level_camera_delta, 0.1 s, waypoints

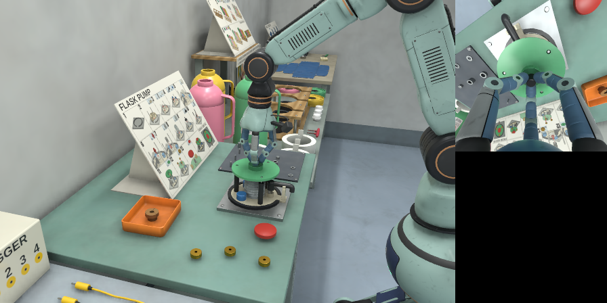R 83 443 937, -1 100 0, -96 -1 -29, 10, tips 0 -13 146, 12 6 146, -11 6 146. Base. Camera 568, 1 41 91, 100 -1 0

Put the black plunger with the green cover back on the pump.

R500502500500500500490t500515492i480488487m520489487 B500500500
